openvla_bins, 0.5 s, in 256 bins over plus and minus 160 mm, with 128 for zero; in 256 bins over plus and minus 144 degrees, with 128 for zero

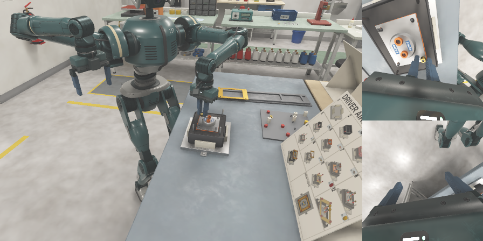R -320 -127 848, -1 83 56, 68 -41 61, 110. L 91 -34 977, -1 83 55, -77 -36 53, 18. Base. Camera 604, 1 -83 -56

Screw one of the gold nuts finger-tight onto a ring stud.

128 128 128 128 128 128 255 128 128 128 129 82 97 42 128 128 128
